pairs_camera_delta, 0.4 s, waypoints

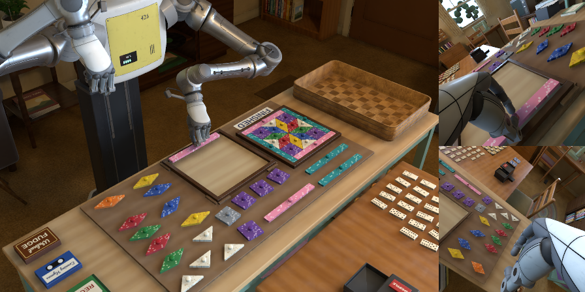R -316 -155 1273, -26 58 77, 65 70 -31, 11, tips 17 31 122, 18 70 123, 7 47 80, -10 44 71. L -86 -9 1757, -7 86 51, -46 -48 75, 0, tips 18 -39 123, 19 -61 124, 7 -48 73, -11 -44 66. Base. Camera 1092, 0 -80 -60

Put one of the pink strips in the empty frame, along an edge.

R: position x=+0 y=+0 z=+0 rotation rx=-0.1 ry=+0.0 rz=+0.0 grip=+1 thumb thumb_x=+0 thumb_y=+0 thumb_z=+0 index index_x=-1 index_y=+0 index_z=+0 middle middle_x=+0 middle_y=+0 middle_z=+0 ring ring_x=+0 ring_y=+0 ring_z=+0 | L: position x=-5 y=+8 z=+5 rotation rx=+0.0 ry=+0.1 rz=+0.0 grip=+1 thumb thumb_x=+0 thumb_y=-4 thumb_z=-1 index index_x=+0 index_y=+3 index_z=-2 middle middle_x=+0 middle_y=+0 middle_z=+0 ring ring_x=+0 ring_y=+0 ring_z=+0 | base forward=+0 left=+0 turn_left=+0.0
